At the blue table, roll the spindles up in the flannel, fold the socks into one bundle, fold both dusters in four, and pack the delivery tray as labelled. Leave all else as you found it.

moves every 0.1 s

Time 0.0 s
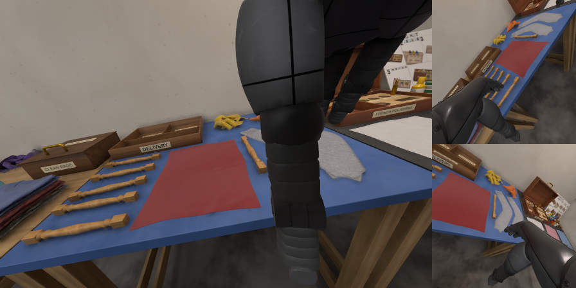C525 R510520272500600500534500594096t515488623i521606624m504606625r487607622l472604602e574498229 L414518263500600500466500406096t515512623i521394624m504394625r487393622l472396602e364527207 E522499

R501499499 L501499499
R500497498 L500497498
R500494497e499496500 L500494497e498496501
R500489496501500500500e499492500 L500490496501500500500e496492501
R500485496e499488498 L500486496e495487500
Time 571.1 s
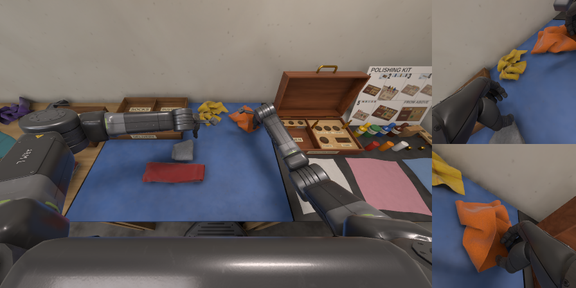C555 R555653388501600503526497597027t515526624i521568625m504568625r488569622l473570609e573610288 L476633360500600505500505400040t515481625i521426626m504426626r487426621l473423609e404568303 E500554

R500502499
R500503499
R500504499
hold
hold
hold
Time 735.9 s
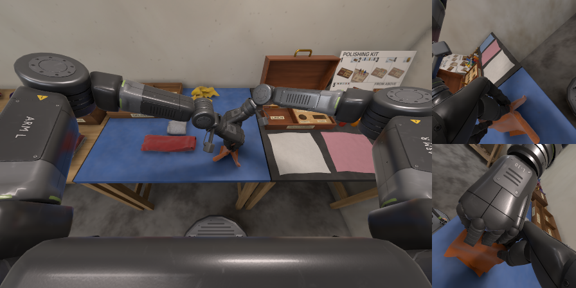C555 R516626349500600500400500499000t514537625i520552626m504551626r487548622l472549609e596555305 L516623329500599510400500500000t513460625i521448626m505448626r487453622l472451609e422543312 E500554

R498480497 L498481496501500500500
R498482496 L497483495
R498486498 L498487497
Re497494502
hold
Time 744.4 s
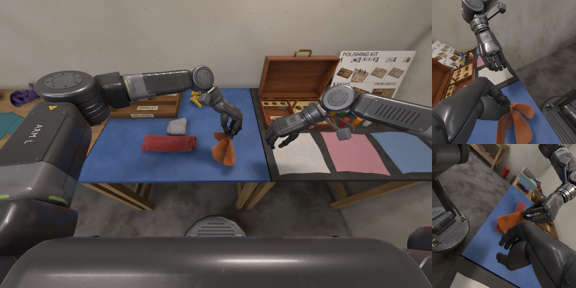C555 R556612324500600500400500499014t515532624i521561625m504561625r487562622l473564609e629549270 L513608335500595468400500500000t513460625i521448626m505448626r487453622l472451609e423552313 E500554

R490498476 L499497506488500500500e515506503
R487498478 L499497507488500500500
R485498479 L499497507489500500500
R482497478 L499497507489500500500
R481497480 L499497507490500500500
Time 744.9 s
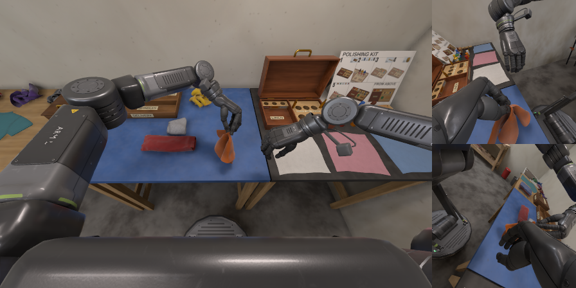C555 R550612312500600500400500499014t515532624i521561625m504561625r487562622l473564609e631549266 L513607338500585448400500500000t513460625i521448626m505448626r487453622l472451609e432557315 E500554

R487498488 L499498504493500500500
R494499495
hold
hold
hold
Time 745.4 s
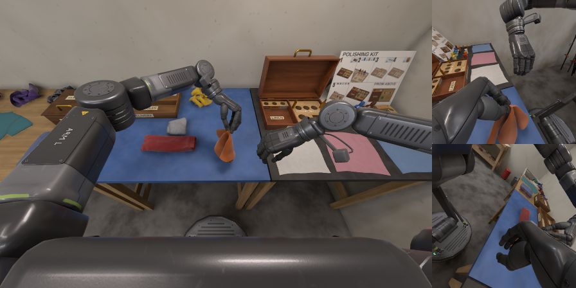C555 R546611309500600500400500499014t515532624i521561625m504561625r487562622l473564609e631549266 L513606339500582443400500500000t513460625i521448626m505448626r487453622l472451609e435558315 E500554

hold
hold
hold
hold
hold
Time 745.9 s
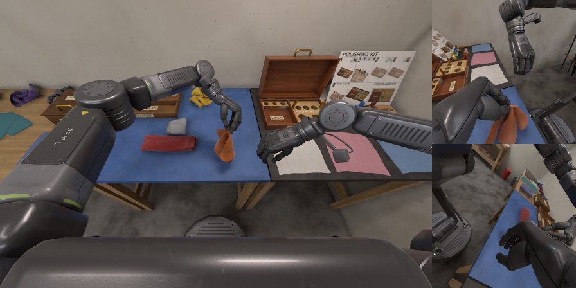C555 R546611309500600499400500499014t515532624i521561625m504561625r487562622l473564609e631549266 L513607339500582443400500500000t513460625i521448626m505448626r487453622l472451609e435558315 E500554

hold
hold
hold
hold
hold
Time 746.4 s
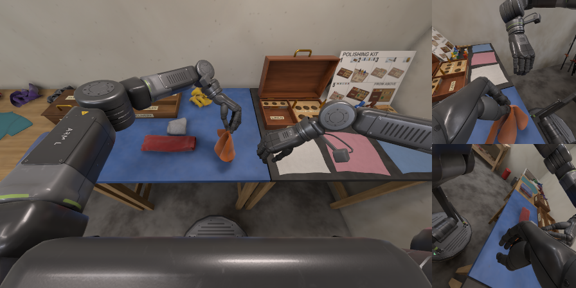C555 R547611309500600500400500499014t515532624i521561625m504561625r487562622l473564609e631549266 L513607339500582443400500500000t513460625i521448626m505448626r487453622l472451609e435558315 E500554

hold
hold
hold
R502500503500505500500 L497499489503500500500
R505501506500511500500 L495499479505500500500
R506501507500513500500 L493499477506499500500
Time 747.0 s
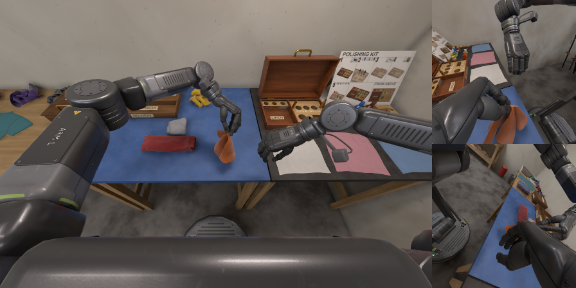C555 R547612310500600499400500504014t515532624i521561625m504561625r487562622l473564609e631549265 L513607336500584445400500500000t513460625i521448626m505448626r487453622l472451609e430557314 E500554

R505501507501513500500 L493500480506499500500e479491497
R505502508501513500500 L495501485506500500500
R505502508500513500500e502498497 L496502488505500500500
R504503508500513500500 L496502492505500500500
R502503509500513499500 L496502495506500500500
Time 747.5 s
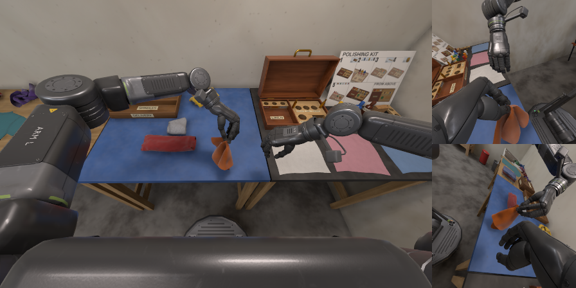C555 R551613315499600500405499531014t515532624i521561625m504561625r487562622l473564609e632549262 L510608328500589455400500499000t513460625i521448626m505448626r487453622l472451609e421554313 E500554

R501503508500513499500 L497503499505500500500
R501503508501514500500 L498505503504500500500
R502504508501514500500 L498507509504500500500
R502505509500514500500 L499508512504500500500
R501505509500514500500 L499509514504500500500
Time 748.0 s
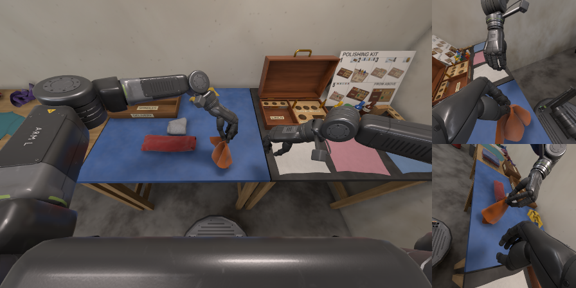C555 R552616321500600500416500554014t515532624i521561625m504561625r487562622l473564609e632550262 L510612332500593463400499499000t513460625i521448626m505448626r487453622l472451609e421554313 E500554

R500505509500514500500 L498510514504500500500
R498505508501513500500 L497510513505500499500
R498505509502513501500 L498510513505500499500
R498504509502513501500 L498511513505500500500
R499504509502513501500 L498512512505500500500e505502501
